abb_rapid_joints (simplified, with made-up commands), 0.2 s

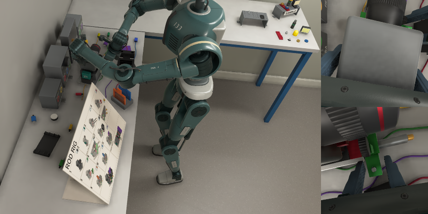R joints 49 37 -75 114 -147 94 90, 434 -152 51, 36 -14 -92, -35 -94 1, 35. L joints 70 -1 -77 50 -89 75 115, 519 -99 102, -16 -43 -89, -94 35 0, 102. Torso joints 493. Base. Camera 401 1108 1226, -15 -62 -77, -99 12 10
T_ROB_R: MoveAbsJ [48.5,37.2,-74.6,114.0,-146.8,93.6,90.5], v10, fine, tool0;
T_ROB_R: g_MoveTo 35.4;
T_ROB_L: MoveAbsJ [70.5,-0.7,-77.1,50.3,-88.7,74.6,115.1], v10, fine, tool0;
T_ROB_L: g_MoveTo 101.6;
Set_torso [493.3];
Set_base [0.0,0.0,0.0];

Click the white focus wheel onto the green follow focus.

T_ROB_R: MoveAbsJ [48.5,37.2,-74.6,113.9,-146.9,93.5,90.4], v10, fine, tool0;
T_ROB_L: MoveAbsJ [70.5,-0.8,-77.1,50.2,-88.6,74.7,115.0], v10, fine, tool0;
T_ROB_L: g_MoveTo 105.9;
Set_base [0.0,0.2,0.0];
